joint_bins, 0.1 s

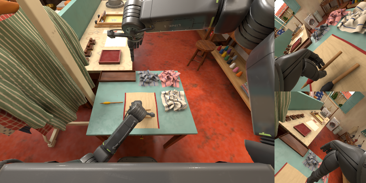R joints 115 13 -109 91 -103 69 -98, 568 20 1193, 0 0 -100, 100 0 0, 81, tips 13 -10 103, 18 89 104, 3 90 105, -11 90 102, -24 88 86. L joints 4 -1 -40 99 -23 -75 42, 436 -12 855, 0 0 -100, -100 -2 0, 12, tips 13 -26 104, 20 -51 105, 6 -50 105, -8 -36 47, -18 -34 43. Torso joints 840. Base. Head 0 54. Camera 126 0 1499, 58 0 -81, 0 -100 0

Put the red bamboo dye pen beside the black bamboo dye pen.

128 128 128 128 128 128 128 255 128 128 128 128 128 128 128 128 128 128 128 128 128 128 128 133 128 120 121 129 128 137 0 128 128 128 128 128 128 128 128 128 128 128 128 128 128 128 128 128 128 128 128 128
